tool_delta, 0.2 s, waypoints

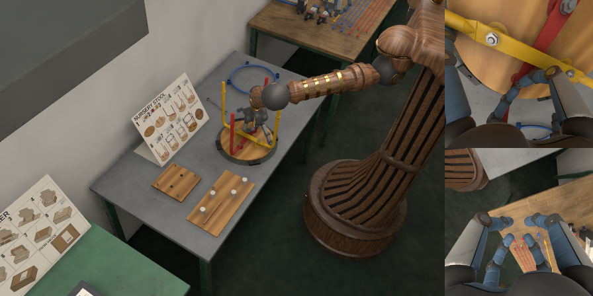R 655 1191 2082, 0 100 0, 13 0 99, 40, tips 0 -30 179, 30 0 179, 0 30 179, -29 0 178. L 180 1540 1480, 1 99 13, -82 8 -57, 12, tips 0 15 163, 140 0 161, -3 -16 163, -141 0 160. Base. Camera 1579, 1 75 66, 100 -1 0

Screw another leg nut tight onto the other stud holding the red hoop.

R500500500500500500501i500500500m500500500r500500500 L500500500500500500505t500503500i502500499m501498500r498500499 B500500500
